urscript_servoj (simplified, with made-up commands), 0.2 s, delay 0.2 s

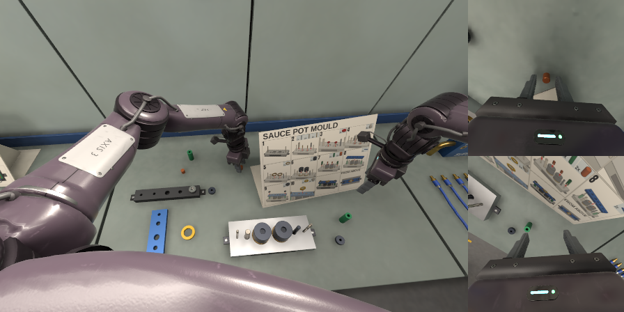R joints 108 50 -129 90 -64 11 65, 510 -332 1032, 0 0 -100, 89 -45 0, 71. L joints 78 10 -118 50 -53 16 38, 574 83 887, -3 -16 -99, 99 -16 0, 38. Torso joints 884. Base. Camera 129 14 1584, 57 13 -81, 21 -98 0
right: servoj([1.8784, 0.8805, -2.2533, 1.5753, -1.1251, 0.1919, 1.1381])
right: rq_move(90)
left: servoj([1.3590, 0.1710, -2.0628, 0.8723, -0.9254, 0.2874, 0.6591])
left: rq_move(166)
set_torso([0.884])
set_base([0.000, 0.000, 0.0000])

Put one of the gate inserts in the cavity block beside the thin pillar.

left: servoj([1.3506, 0.1661, -2.0647, 0.8608, -0.9200, 0.2870, 0.6563])
